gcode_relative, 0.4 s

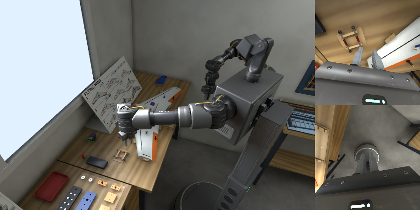R 402 -285 171, 0 0 -100, -37 -93 0, 12. L 518 410 85, 1 0 -100, -4 -100 0, 28. Base. Camera -221 922 1116, 54 -56 -62, -70 -72 4

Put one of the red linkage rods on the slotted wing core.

T2 G91 G1 X-10.2 Y62.3 Z-22.7 A-0.1 B0.1 C21.1 S27.7
